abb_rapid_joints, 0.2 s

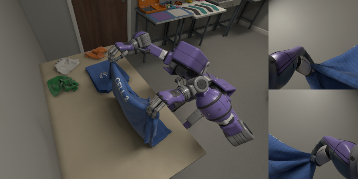R joints 153 51 -70 110 -131 77 -122, 615 -179 1180, 71 1 -71, 71 0 71, 0, tips 15 46 121, 19 58 125, 5 59 126, -13 53 122. L joints 151 54 -66 109 50 -76 53, 616 208 1181, 71 0 -71, -71 0 -71, 0, tips 14 -46 121, 16 -61 126, 3 -57 124, -13 -53 122. Torso joints 222. Base. Camera 859 490 1697, -34 -59 -73, -88 48 2
T_ROB_R: MoveAbsJ [153.3,50.7,-69.9,110.1,-131.5,77.4,-122.0], vmax, fine, tool0;
T_ROB_R: g_MoveTo 0.0;
T_ROB_R: Set_thumb [15.3,46.2,120.7];
T_ROB_R: Set_index [19.2,58.4,125.1];
T_ROB_R: Set_middle [4.6,58.6,125.9];
T_ROB_R: Set_ring [-12.7,52.7,121.9];
T_ROB_L: MoveAbsJ [150.6,54.1,-66.2,109.4,49.9,-75.6,53.2], vmax, fine, tool0;
T_ROB_L: g_MoveTo 0.0;
T_ROB_L: Set_thumb [14.3,-46.4,120.9];
T_ROB_L: Set_index [16.0,-60.6,125.5];
T_ROB_L: Set_middle [3.0,-56.9,124.3];
T_ROB_L: Set_ring [-12.8,-52.9,121.8];
Set_torso [221.9];
Set_base [0.0,0.0,0.0];

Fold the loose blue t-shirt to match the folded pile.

T_ROB_R: MoveAbsJ [153.4,50.8,-69.7,110.4,-131.4,77.6,-122.0], vmax, fine, tool0;
T_ROB_R: Set_thumb [19.6,71.9,106.4];
T_ROB_R: Set_index [19.7,37.0,115.1];
T_ROB_R: Set_middle [4.9,46.0,119.6];
T_ROB_R: Set_ring [-12.7,52.6,121.9];
T_ROB_L: MoveAbsJ [150.8,54.2,-66.1,109.6,49.9,-75.8,53.3], vmax, fine, tool0;
T_ROB_L: Set_thumb [19.4,-73.3,105.1];
T_ROB_L: Set_index [20.2,-36.1,115.2];
T_ROB_L: Set_middle [4.2,-48.5,120.0];
T_ROB_L: Set_ring [-12.8,-53.7,121.7];
Set_base [-44.8,0.0,0.0];
